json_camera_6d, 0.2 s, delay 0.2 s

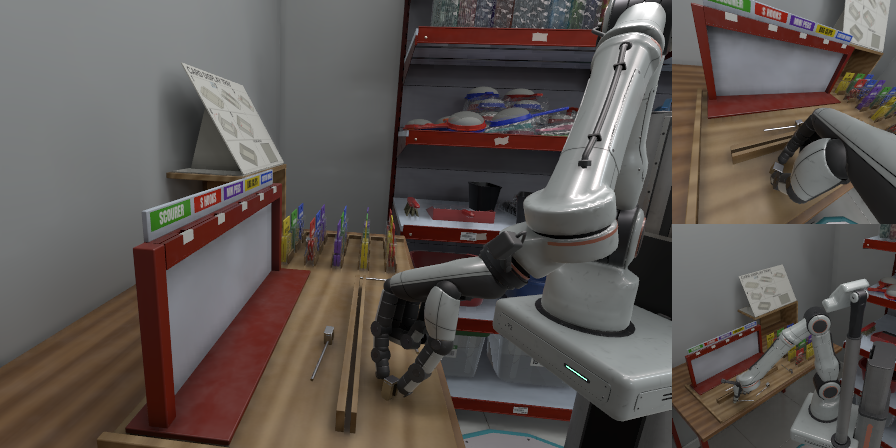R 82 204 505, -32 95 2, -65 -24 72, 6, tips 21 47 176, 22 86 178, 9 62 100, -14 56 90, -30 55 82. Base. Camera 356, 4 -97 -24
{"arm": {"position": [0.082, 0.204, 0.505], "rotation": [-0.686, -0.219, -0.694, -0.653, -0.235, 0.720], "gripper": 0.006, "thumb": [0.021, 0.047, 0.176], "index": [0.022, 0.086, 0.178], "middle": [0.009, 0.062, 0.100], "ring": [-0.014, 0.056, 0.090], "little": [-0.030, 0.055, 0.082]}, "base": [0.000, 0.000, 0.000]}

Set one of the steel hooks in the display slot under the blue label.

{"arm": {"position": [0.082, 0.206, 0.505], "rotation": [-0.686, -0.219, -0.694, -0.653, -0.235, 0.720], "gripper": 0.005, "thumb": [0.021, 0.046, 0.176], "index": [0.022, 0.085, 0.178], "middle": [0.009, 0.061, 0.105], "ring": [-0.014, 0.057, 0.094], "little": [-0.030, 0.056, 0.085]}, "base": [0.000, 0.000, 0.000]}
